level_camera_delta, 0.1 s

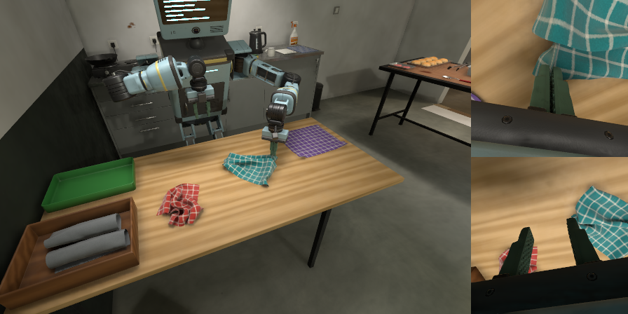R -163 431 920, -1 100 4, 94 0 34, 42. L 157 623 880, -3 100 -5, -92 0 39, 2. Base. Camera 681, -2 59 81, 100 4 0

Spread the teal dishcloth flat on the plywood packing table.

R502501507 L501500526501488500501 B500500500
